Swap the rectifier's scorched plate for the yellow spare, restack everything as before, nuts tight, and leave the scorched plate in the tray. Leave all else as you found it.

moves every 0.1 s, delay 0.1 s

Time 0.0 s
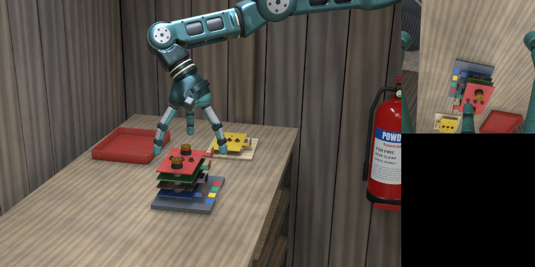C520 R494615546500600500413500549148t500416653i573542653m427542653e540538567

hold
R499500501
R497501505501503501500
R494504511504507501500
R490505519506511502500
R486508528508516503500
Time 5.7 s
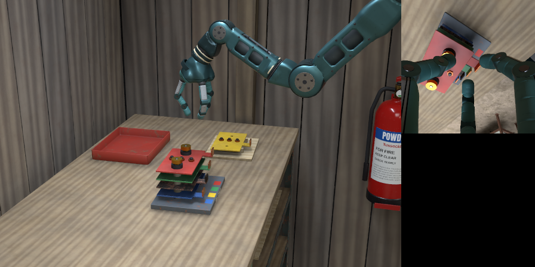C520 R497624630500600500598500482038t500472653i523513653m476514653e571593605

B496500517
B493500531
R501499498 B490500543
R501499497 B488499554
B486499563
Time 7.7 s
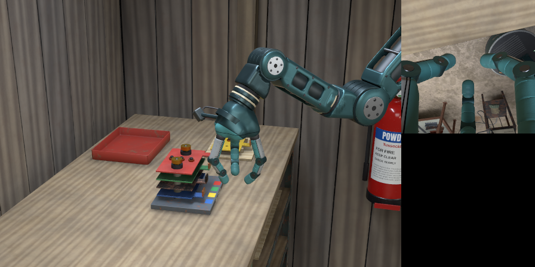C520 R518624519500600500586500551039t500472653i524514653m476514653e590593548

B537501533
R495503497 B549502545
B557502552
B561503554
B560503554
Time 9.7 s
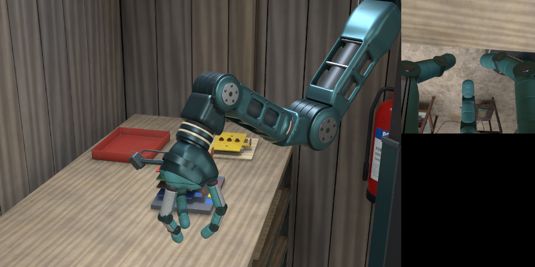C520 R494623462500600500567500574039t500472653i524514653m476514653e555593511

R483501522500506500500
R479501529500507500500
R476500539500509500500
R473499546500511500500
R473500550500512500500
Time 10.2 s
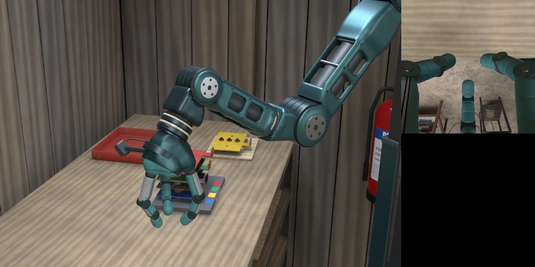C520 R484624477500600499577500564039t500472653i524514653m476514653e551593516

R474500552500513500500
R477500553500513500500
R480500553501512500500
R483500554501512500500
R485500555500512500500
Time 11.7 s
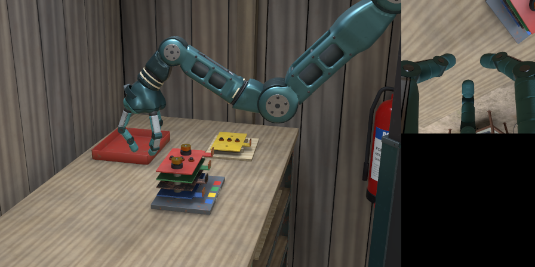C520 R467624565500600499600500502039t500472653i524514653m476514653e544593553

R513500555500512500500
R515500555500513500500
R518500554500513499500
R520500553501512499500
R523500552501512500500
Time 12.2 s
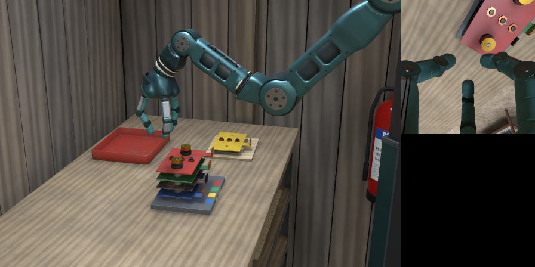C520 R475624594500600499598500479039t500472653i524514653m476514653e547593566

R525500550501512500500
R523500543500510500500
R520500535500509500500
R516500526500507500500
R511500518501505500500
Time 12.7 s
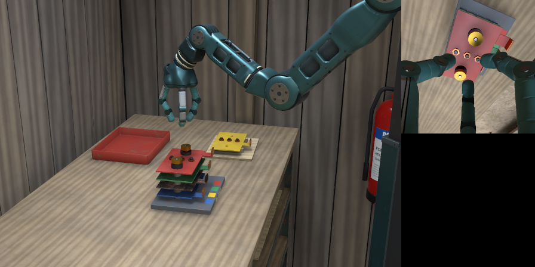C520 R487624617500600499592500460039t500472653i524514653m476514653e553593576

R506500509
hold
hold
hold
hold
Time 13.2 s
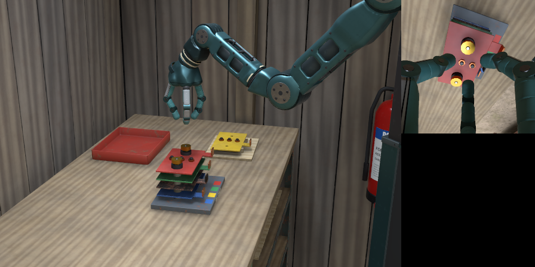C520 R489624621500600500591500458039t500472653i524514653m476514653e554593578

hold
R500505500e499505500
R500514500e499513500
R500521499e500520500
R500523499e500522500
R500521500e499521500
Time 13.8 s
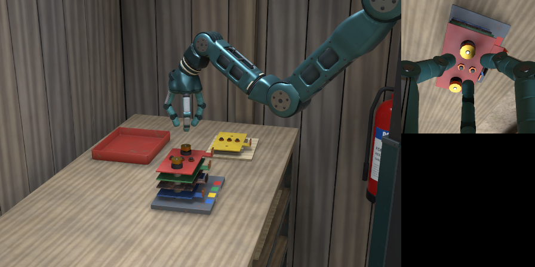C520 R489631620500600500591500458039t500472653i524514653m476514653e554598578

R500514500e499516501
Re499508501
R500500500
R500500500
hold
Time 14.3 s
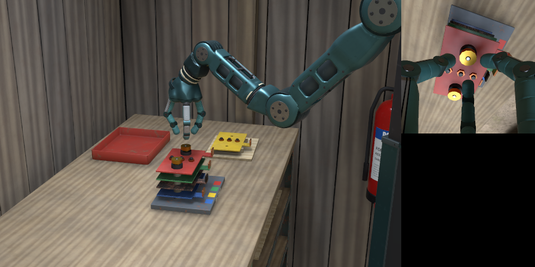C520 R489635621500600500591500458039t500472653i524514653m476514653e554604578

hold
R500508498
R500515497500499499500
R501520498
R501520499
R500518500
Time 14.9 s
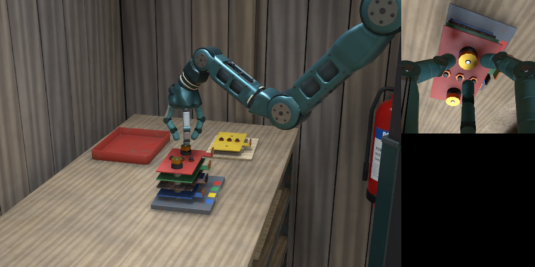C520 R489640620501600500591499459039t500472653i524514653m476514653e555606576

R500513500
R500507500
hold
hold
Rt500504500i497498500m503498500
Rt500506500i495497500m505497500
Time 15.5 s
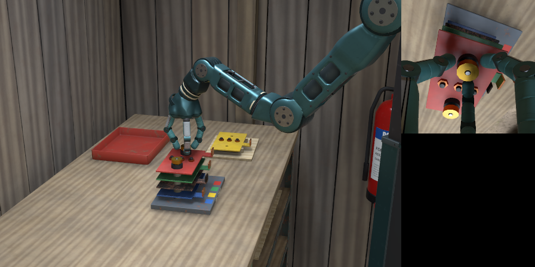C520 R489646620501600500591499459039t500472653i524514653m476514653e556607576

Rt500506500
Rt500505500i496497500m505497500
Rt500504498i495497498m505497498
Rt500508496i490494495m510494495
Rt500508496i490494495
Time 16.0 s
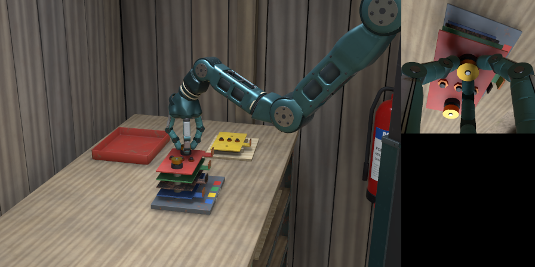C520 R489646620501600500591499459026t500479653i519511653m482511653e556607576

Rt500510496i488493494m511494495
Ri488493494m511494494
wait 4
R500498499
hold
hold
R501498499500478500500
R501498499499456500500
R500499499499446501500t500511495i487492493m511493494
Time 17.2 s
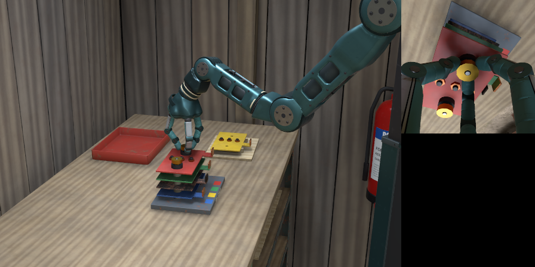C520 R489646620501600500598499478024t500480652i518510652m483510651e557607576

R501499499499445501500t500512494i485491492m513492493
R501498499500446501500t500510495i487492493m511493494
R500498499500450500500t500512495i485491492m513492493
R501498499499462500500t500513494i483490491m515491492
R501498499499476500500t500510496i487492493m512493494
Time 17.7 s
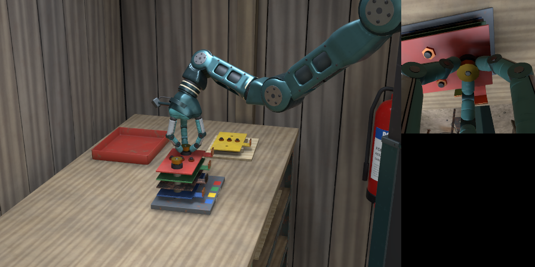C520 R489646620500600500575499566023t500480652i518510652m483510651e552597587

R501498499499487500500t500503499i495497498m504497498
R501498499500496500500t500499500i501500500m499500500
R501498499500519500500t500498500i501501500
R501499499500541499500i501501500m499501500
R501500499500553500500t500498500i501501500m498501500
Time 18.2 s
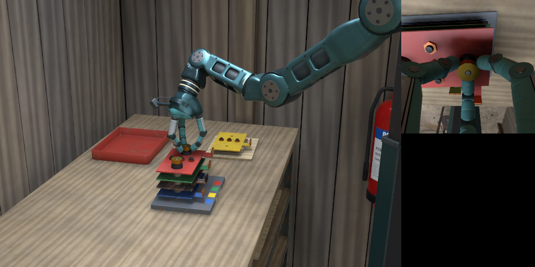C520 R489646620500600499577500564027t500478652i519511652m481511652e551595588

R500500499501555500500
R500500500501554500500
R500500500500550500500i497499500m502499500
R499500500500537500500t500503499i496498498m503498499
R499500499500523500500t500509497i489494495m510494496
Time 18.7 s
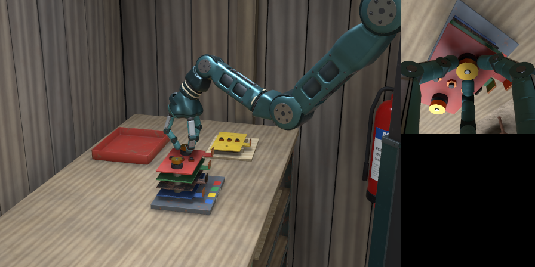C520 R489646620500600499597500476029t500476652i519511652m480511652e557606578

R500500500500513500500t500503500i500500501m499501500
R500500499500504500500t500503499i494497498m506497498
R501500499500481500500t500508496i487492493m513493494
R501501499500458500500t500513494i481489489m518489490
R500500500500447500500t500513494m516491491
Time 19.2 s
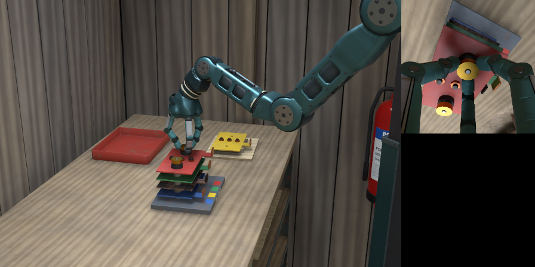C520 R489646620500600500598500479024t500479651i517510652m483510651e557607577

R500500500500445500500
R500500501500447500500
R500499500499450501500
R500499500499463501500
R500500500500477500500t500509496i486492493m512494494
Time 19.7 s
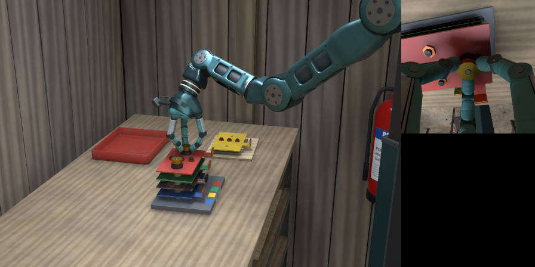C520 R489646620500600500575500566023t500480651i517510652m483510651e552597587

R500499500500487500500t500503499i495497498m504498498
R500499500500496500500t500499500i501500500m499500500
R500500500500519500500t500499500
R500500500500541500500t500498500i501501500m499501500
R500500499500553500500
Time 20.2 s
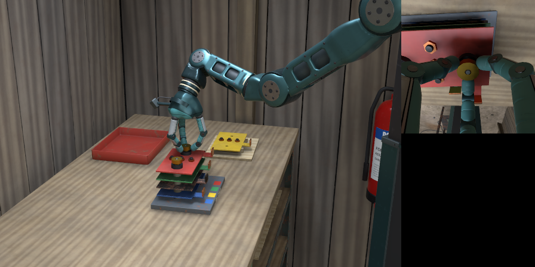C520 R489646620500600500577500564027t500478652i519511652m482511651e551595588

R500500499500555500500
R500500499500554500500
R500500500501549500500t500501501i498499500m500500501
R499500500501537500500t500501500i497499499m501499500
R500500499500524500500t500507497i490494495m509495496
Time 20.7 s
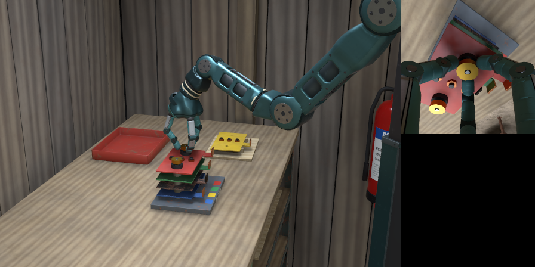C520 R489646620500600500597500476028t500477652i519511652m481511652e557606578

R500500499500513500500t500513494i484491491m516491492
R500500499500503500500t500513494i483490491m516491491
R500499499500480500500t500508497i488493495m511494495
R500499499500457500500
R500499499500446500500i488493494m511493495
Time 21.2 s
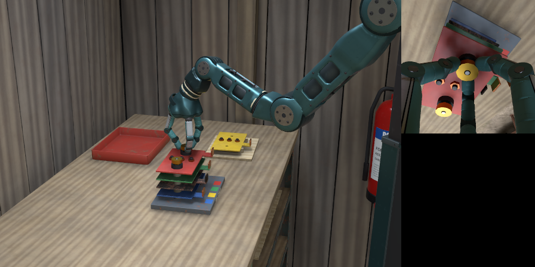C520 R489646620500600500598500479024t500479651i517510651m483510651e557607577

R500500499499443500500
R500500499499443500500t500510496i485492492m513492493
R500499499499446501500t500508497i488493494m511494495
R500499499499461501500t500503499i496498498m504498498
R500499499500482500500t500499500i501500500m499500500
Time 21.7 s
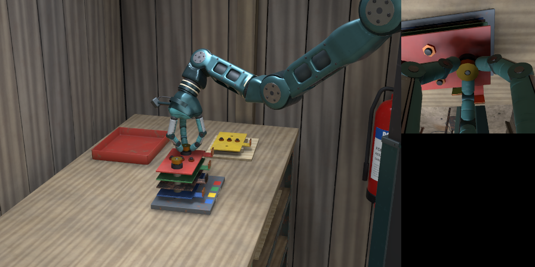C520 R489646620500600499571500570024t500480651i517510651m483510651e551596588

R501500499501514500500t500498500i501501500
R501500499501541500500m499500500
R501500499500554500500
R500499500500557500500
R500500500500557500500
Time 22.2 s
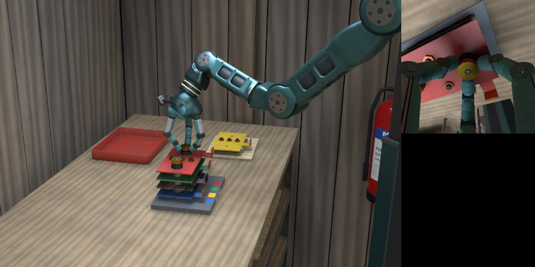C520 R489646620500600500596500528028t500477652i519511652m481511652e554601584

R500500500500554500500t500498501i501501501m501500501
R499500499500539500500t500502500i497498499m503498499
R499499499501518500500t500508497i489494495m510494495
R500500500501486500500t500514494i483490491m517490491
R500500500500459500500t500508496i489493494m511494494
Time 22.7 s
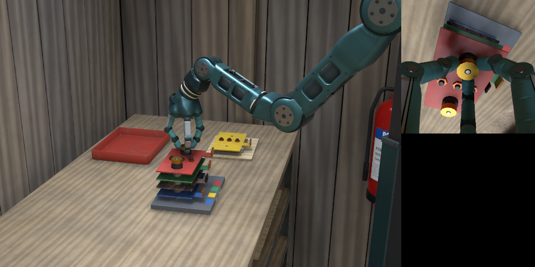C520 R489646619500600500593500465024t500478651i518510651m483510651e556607576

R500499501499446500500t500507497m510494495
R500499501499443500500t500508496i487493493m511493494
R500499501500443501500t500510496i485492492m513492493
R500499500500446501500t500508496i488493494m511494494
R500499500499461501500t500503499i496498498m504498498
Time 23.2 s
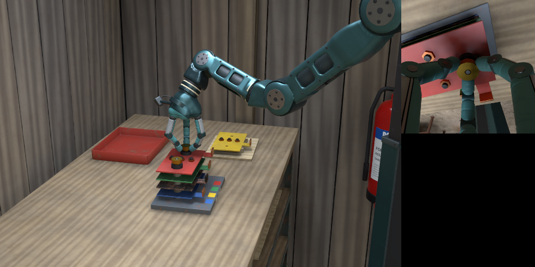C520 R489646620500600500582499557023t500479651i517510651m483510651e553599585

R499499500499481500500t500499500i501500500m499500500
R500499500500513500500t500498500
R500499500500541499500t500499500
R501500499500554499500
R500500499500556500500
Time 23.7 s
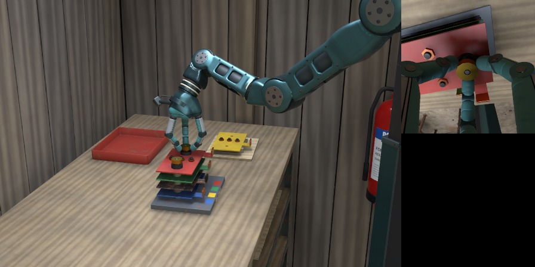C520 R489646620501600500589499546028t500477651i519511651m482511651e552598586

R500501499500557500500
R500500499500554500500t500497501i500500501m498501501
R499500499501539500500t500501500i498499500m502499500
R499500499501522501500t500507498i491495496m509495496
R500500500500509500500t500513494i484491491m516491491
